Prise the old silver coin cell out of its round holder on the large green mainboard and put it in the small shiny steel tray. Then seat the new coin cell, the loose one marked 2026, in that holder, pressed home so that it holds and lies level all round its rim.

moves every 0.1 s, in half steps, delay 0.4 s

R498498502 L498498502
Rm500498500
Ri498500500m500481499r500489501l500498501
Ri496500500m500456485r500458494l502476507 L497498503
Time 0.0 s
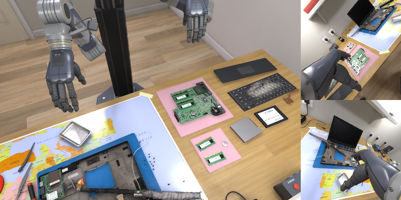C553 R444611340512599489500489401096t515488623i521606624m504606625r487607622l472604602e436625418 L537603414499600500493500600096t515512623i521394624m504394625r487393622l472396602e566614474

R497500503i495500500m502445462r502437467l506446496
Rm502460457r503450448l507440468
Ri498500500m502483470l505463455
Rr501497480l501490465
Rm500499494l500500486
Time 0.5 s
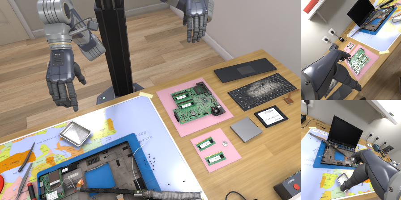C553 R444611340512599489500489401080t515488623i517606624m504560608r488561613l474576609e436625418 L537603414499600500492500600096t515512623i521394624m504394625r487393622l472396602e566614474

Rm500500495r500501495l500501494
Lt507496501i500497499m500499500
Rr500500498 Lt537474501i501491496m500491499r500496499
Rr500500499 Lt557443487i503475486m500478495r499487495l497496497
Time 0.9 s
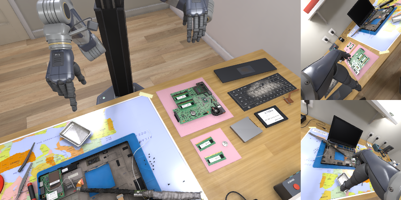C553 R444611341512599489500489401072t515488623i515605624m506543578r490539570l478539563e436625418 L537603414499600500492500600096t515512623i521394624m504394625r487393622l472396602e566614474

Lt549419467i505470479m500461483r497472485l494491493
Lt509413453i504473478m500465479r496470480l490484486
Lt485440464r496480484l491484485
Li501495495m501492492r498491492l495492492
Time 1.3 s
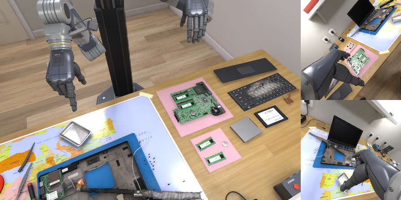C553 R444611341512599489500489401072t515488623i515606624m506543574r490540567l479539560e436625418 L537603414499600500492500600089t553487623i522384620m504383624r487388620l471395602e566614474

Lt488491496i499500500m500499499l498498497
Lt495506506i493523517m500522516r500511509l499501501
Lt492521512i490557525m499576519r502554521l502523513
Lt483535511i494578518m501601483r506592497l510562506
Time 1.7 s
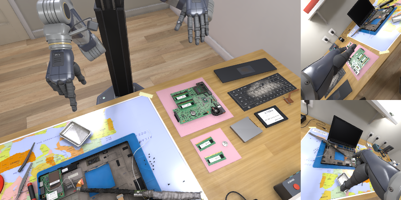C553 R444611340512599489500489401072t515488623i515606624m506543574r490540566l479539560e436625418 L537603414499600500492500600032t563401577i526361602m504348603r483358600l462380590e566614474

Lt471543500i498560504m503577454r507584457l515575477
Lt472536493m502531455r504544448l511550456
Li500507498l507517467
Lt491510497i500502499m500501494l503501487
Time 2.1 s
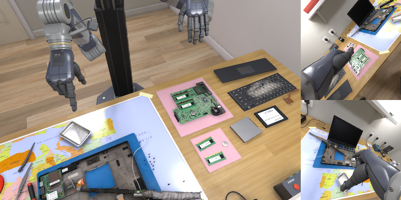C553 R444611340512599489500489401072t515488623i515606624m506543574r490540566l479539560e436625418 L537603414499600500492500600000t550418588i516418629m504425620r486416619l466411605e566614474

Lt495502497i500501500r500500497l501500495
L498500500t499500498l500499496
L496506501500506500500t499500498i500499500
L496514499502514502500i500501500e493510516
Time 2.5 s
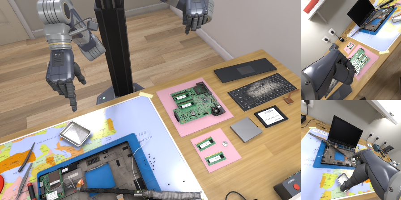C553 R444611341512599489500489401072t515488623i515606624m506543574r490540566l479539560e436625418 L537603414499600500492500600000t523455583i517451625m506456575r490460568l477462563e566614474

L495522495503520505500t499500498e492512528
L492532493502528510500i500499500e485520536
L492540492496534511500e477526544
L491544488493536514500e472530549
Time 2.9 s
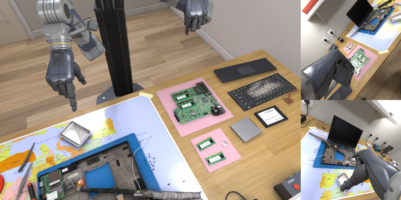C553 R444611340512599489500489401072t515488623i515606624m506543574r490540566l479539560e436625418 L537605413499600501497499600000t522456581i517453624m506457574r490460566l477461560e565615476

L488548484485536518500i500501500e464532551
L487552478478534519500i500502500e456534553
L489554476472530520500i500501500e452536551
L492554471465524520500i500499500e449534548
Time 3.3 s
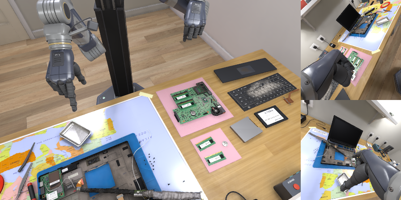C553 R444611341512599489500489401072t515488623i515606624m506543574r490540566l479539560e436625418 L536613411491600501522501598000t521456580i517452624m506457574r490460566l477461560e561620485

L495554468459516517500e446534542
R498498500 L499552467458508513500e445532537
L503548467459500509500e445530530
L505546466460494507500i500498501e448526524
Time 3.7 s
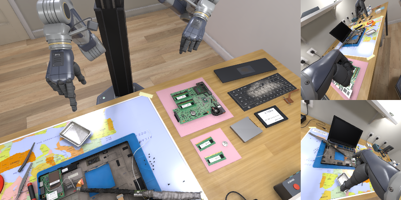C553 R444611341512599489500489401072t515488623i515606624m506543574r490540566l479539560e436625418 L533625404474595485541525588000t521456580i517453624m506457574r490460566l477461560e551627496

L506544470466488503500e453524518
L507540476473486500500e458520513
L508532480479488498500e467516507
L505524485484490499500e476512503
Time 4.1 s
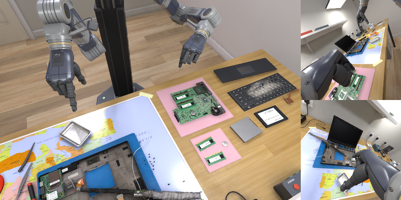C553 R444611340512599489500489401072t515488623i515606624m506543574r490540566l479539560e436625418 L533636395466584458539554575000t521456580i518454624m506457574r490460566l477461560e539634503

L502516491489492498500e484508503
L502508498
hold
hold
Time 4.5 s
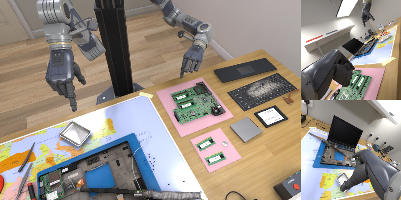C553 R444611340512599489500489401072t515488623i515606624m506543574r490540566l479539560e436625418 L535644390470575441532566568000t521456580i518453624m506457574r490460566l477461560e531638505

hold
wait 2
L495496503
hold
hold
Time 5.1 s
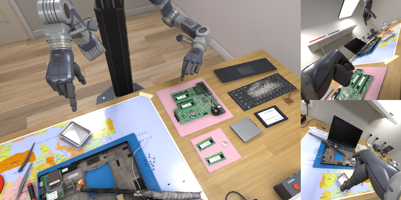C553 R444611340512599489500489401072t515488623i515606624m506543574r490540566l479539560e436625418 L536645389472574439531567568000t521456580i518453624m506457574r490460566l477461560e530638505

hold
L498500502
L497502505
L495504505501498504500
L491508506501498506500
L489514506502498508500
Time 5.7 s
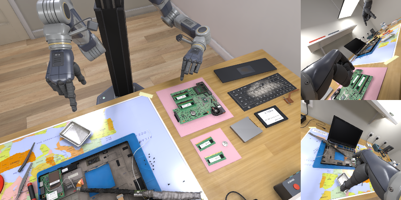C553 R444611340512599489500489401072t515488623i515606624m506543574r490540566l479539560e436625418 L535645389472574439531567568000t521456580i518453624m506457574r490460566l477461560e530638506

L487518507502498510500
L483520508503496514500e469514501
L479520509501496516500e461516498
L475520507501496516500e458516497
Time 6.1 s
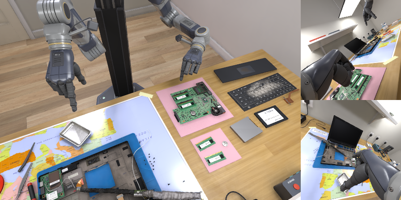C553 R444611340512599489500489401072t515488623i515606624m506543574r490540566l479539560e436625418 L534646390470574440528567568000t521456580i518453624m506457574r490460566l477461560e528639506

L470520504502496518500e456516495
L467518501500496520500e455518489
L466514495498496521500e452520486
L465508489496496521500e450520478
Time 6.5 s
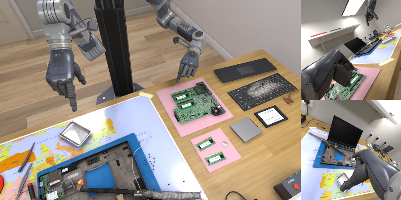C553 R444611340512599489500489401072t515488623i515606624m506543574r490540566l479539560e436625418 L531651391464571440519569570000t521456580i518453624m506457574r490460566l477461560e519642506

L466500483494498522500e451520472
L467492479492498520500e454520465
L467486472492500518500e455520461
L470478468489500517500e459520454
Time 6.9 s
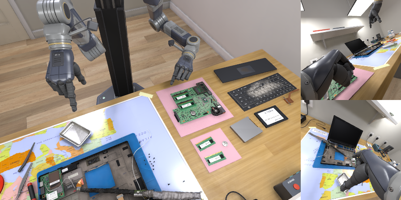C553 R444611340512599489500489401072t515488623i515606624m506543574r490540566l479539560e436625418 L523655391455565438506571570000t521456580i518453624m506457574r490460566l477461560e508646504

L475468462487500515500e464518448
L483460459484500512500e471518443
L491454457484500510500e481516439
L499448459485502505500e490514437
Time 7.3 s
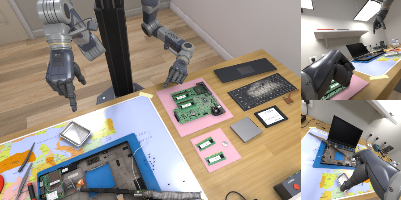C553 R444611340512599489500489401072t515488623i515606624m506543574r490540566l479539560e436625418 L516652385447553434494575566000t521456580i518453624m506457574r490460566l477461560e498651495

L506444460484502501500e500510434
L512442463483502498500
L519442467484502493500
L524444470488502490500e531504444
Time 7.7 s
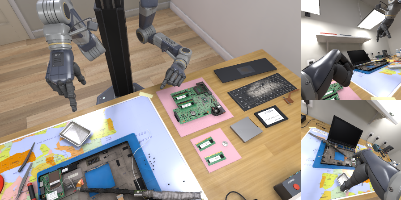C553 R444611340512599489500489401072t515488623i515606624m506543574r490540566l479539560e436625418 L513643375443541429487581557000t521456580i518453624m506457574r490460566l477461560e494654482

L529446475489502488500e540500450
L537450482492502483500e550498456
L536458488496502482500e552496466
L538468494498500482500e554494476
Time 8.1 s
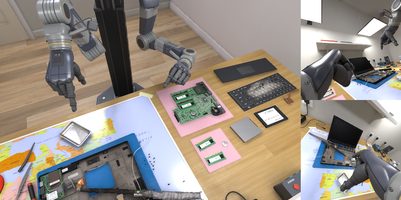C553 R444611340512599489500489401072t515488623i515606624m506543574r490540566l479539560e436625418 L516630366442534426490588547000t521456580i518453624m506457574r490460566l477461560e498655470

L540474497500498480500e558490485
L542482503504498479500e560488493
L543490509507498478500e559486499
L543496511510498479500e559484506
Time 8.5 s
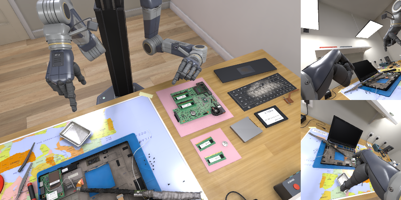C553 R444611340512599489500489401072t515488623i515606624m506543574r490540566l479539560e436625418 L524621362445537425502590543000t521456580i518453624m506457574r490460566l477461560e509654462

L542502515512498481500e556484512
L541508518513498483500e551484518
L541512520513496485500e546482523
L538514523513496485500e540482524
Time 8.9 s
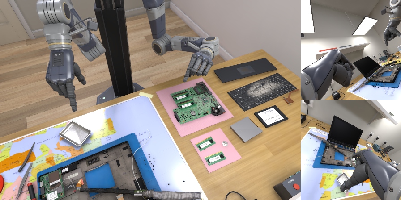C553 R444611340512599489500489401072t515488623i515606624m506543574r490540566l479539560e436625418 L535618363453548426516587546000t521456580i518453624m506457574r490460566l477461560e522652462

L534516523514496487500e534484525
L532516524514496489500e532486524
L529516522512496491500e527486523
L523516522510498492500e521486520
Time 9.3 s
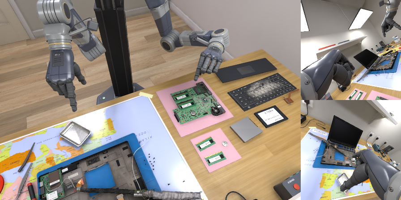C553 R444611340512599489500489401072t515488623i515606624m506543574r490540566l479539560e436625418 L545621366462561430525579555000t521456580i518453624m506457574r490460566l477461560e531648467

L518512519509498494500e516488517
L514508515507498494500e513492512
L510506510505498497500e510494508
L503502505
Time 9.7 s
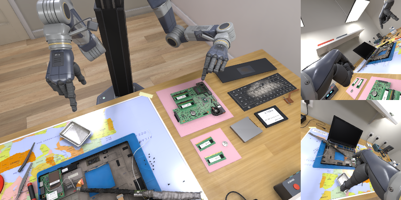C553 R444611340512599489500489401072t515488623i515606624m506543574r490540566l479539560e436625418 L552626371469570436530571563000t521456580i518453624m506457574r490460566l477461560e537645472

hold
hold
R513502505497492503500t500505501i500496501 L497498503
R530504508493482506500t500512501i500489501
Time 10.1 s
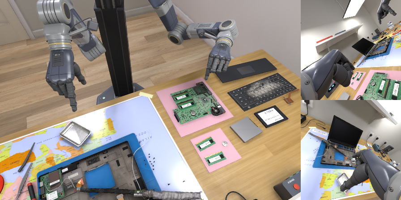C553 R444611340512599489500489401072t515488623i515606624m506543574r490540566l479539560e436625418 L555628374471574439531567567000t521456580i518453624m506457574r490460566l477461560e539644474

R550508512492474508500t500512501i500488501
R562512513490468508500t500511498i500487494 L498498502
R568512514488466511500t500510493i500487487
R568512514488468511500t500513485i500487484
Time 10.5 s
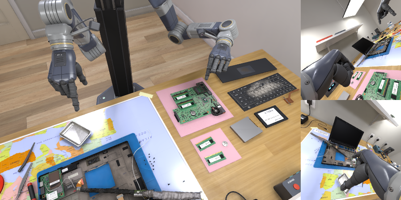C553 R448612341510599487507486401063t515494624i515600625m506543574r490540566l479539560e436626419 L555628374471574439531567567000t521456580i518453624m506457574r490460566l477461560e539644474

R568512514488468511500t501511485i501489489
R568512514488466509500t501511489i501490495
R567512514488466509500t500506497i500501500
R567514514488468509500t500510497i501492497m500500498r500500498l500500498
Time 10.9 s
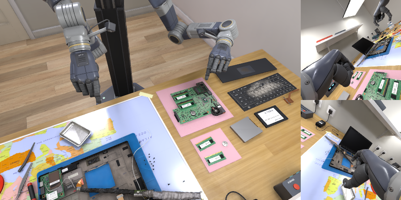C553 R462614343506598481532480407037t515510617i516580613m506543574r490540566l479539560e437629423 L556628374471574439531567567000t521456580i518453624m506457574r490460566l477461560e539644474

R567512514488468509500t501504499i501496499m500501500r499500500l501500500
R568512514488468511500m500500501r500500501
R568512514490468510500i500500501m500500501r500500501l500500501e511494504
R567512514490466508500i500499500e513492503
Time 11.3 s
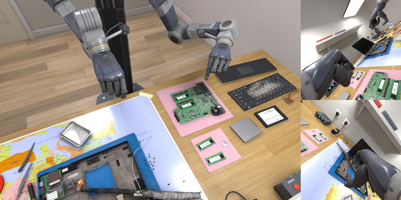C553 R478617345504596474556476420022t516521607i516573608m506543574r490540566l478539559e437631425 L555628374471574439531567567000t521456580i518453624m506457574r490460566l477461560e539644474

R567512514488466509500t500506498i501492497m500500498r500500498l500500498
R567512514488468509500t500501500i500500501m501500500r500501500l501500500
R567512514488468509500i500502501m500500501r500500501
R566512512488466511500m500500501r500500501l500500501
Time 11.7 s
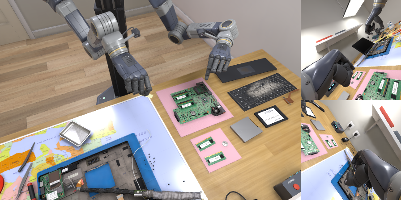C553 R493620348504594467575476439018t517523606i517569607m506544574r490540566l479539560e439630426 L555628374471574439531567567000t521456580i518453624m506457574r490460566l477461560e539644474

R567514514488466511500
R567514514490468508500
R565514515490468508500
R564512513488466509500
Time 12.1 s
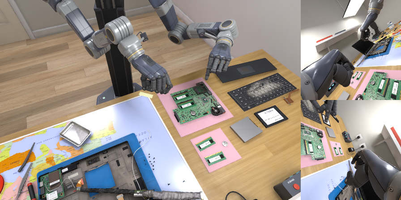C553 R509623350505591459590478462016t517525606i517569608m506543574r490540566l479539560e440627425 L555628374471574439531567567000t521456580i518453624m506457574r490460566l477461560e539644474

R566514512488466509500
R567514514488468509500
R565514515488468511500
R562516513488466511500
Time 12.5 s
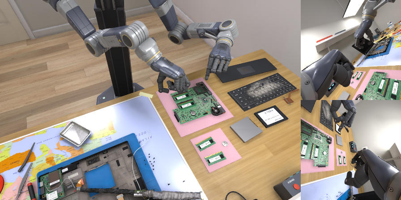C553 R524627352509588453598484488017t517525606i517569608m506543574r490540566l479539560e444622422 L555628374471574439531567567000t521456580i518453624m506457574r490460566l477461560e539644474

R555514510490466508500
R545512511490468508500
R530510508491474506500
R518508508493480504500
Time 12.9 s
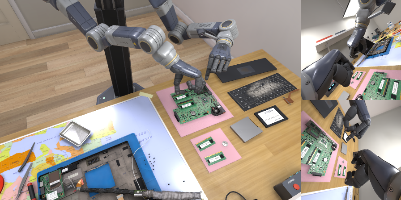C553 R539630354514585449599492514017t517525606i517569608m506543574r490540566l479539560e449611419 L556628374471574439531567567000t521456580i518453624m506457574r490460566l477461560e539644474

R508504507497490503500
hold
hold
hold
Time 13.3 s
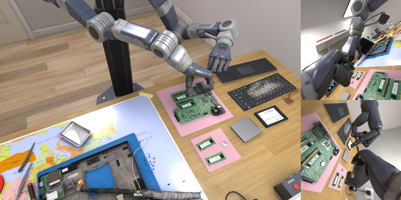C553 R548633355519582446594500533017t517525606i517569608m506543574r490540566l479539560e453599417 L556628374471574439531567567000t521456580i518453624m506457574r490460566l477461560e539644474

hold
hold
R493498504
R491496506
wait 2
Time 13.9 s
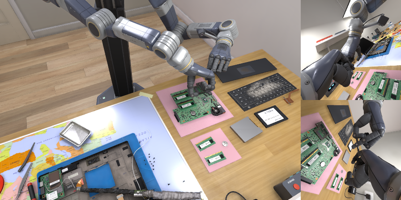C553 R548633355520582446594500534017t517525606i517569608m506543574r490540566l479539560e453597417 L555628374471574439531567567000t521456580i518453624m506457574r490460566l477461560e539644474

hold
R497500503 L498500502
R497508503e502506502 L498508502e502508500
R497522503e502520502 L498522502e504522499
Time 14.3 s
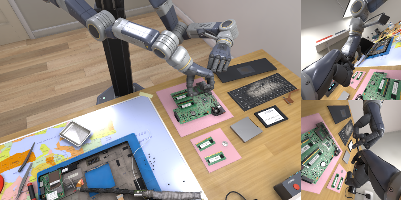C553 R547633356520582446594500534017t517525606i517569608m506543574r490540566l479539560e453599417 L555628374471574439531567567000t521456580i518453624m506457574r490460566l477461560e539644474

R497536503e502534500 L496536501e502536500
R497546503e500540500 L498546500e500542498
R497550503e500542500 L498552502e496544499
R497544503e500540500 L497544503e498542498
R497538503e500536498 L497538503e502540498
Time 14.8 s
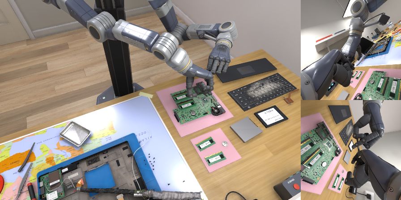C553 R547637356520582446594500534017t517525606i517569608m506543574r490540566l479539560e453604418 L556632374471574439531567567000t521456580i518453624m506457574r490460566l477461560e539649474

R497538503e500536498 L498538500e504540499
R497540503e500538500 L498540500e504540499
R497538503e502538500 L498540502e502540500
R497538503e502536500 L498538502e502540498
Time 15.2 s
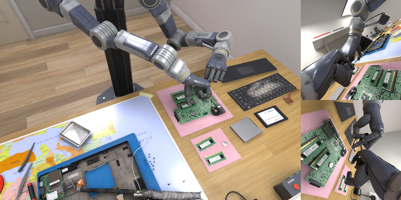C553 R547648356520582446594500534017t517525606i517569608m506543574r490540566l479539560e453614418 L555643374471574439531567567000t521456580i518453624m506457574r490460566l477461560e538658474

R497536503e500536498 L497536503e502540498
R497532503e502534498 L497532503e506538499
R496520501e502528498 L498520502e510530500
L498506500
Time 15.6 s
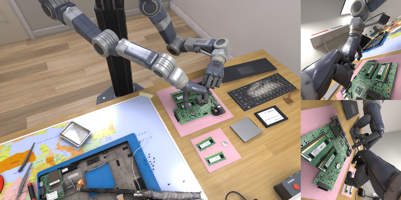C553 R547657356520582446594500534017t517525606i517569608m506543574r490540566l479539560e453623418 L556652374471574439531567567000t521456580i518453624m506457574r490460566l477461560e538668474

hold
hold
hold
L498500502
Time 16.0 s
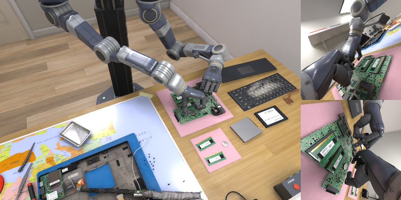C553 R547663356520582446594500534017t517525606i517569608m506543574r490540566l479539560e453629418 L556658374471574439531567567000t521456580i518453624m506457574r490460566l477461560e539674474

L498502502
R497502505 L498514502502500498500
R495506505 L497526503
R495508505 L497526503
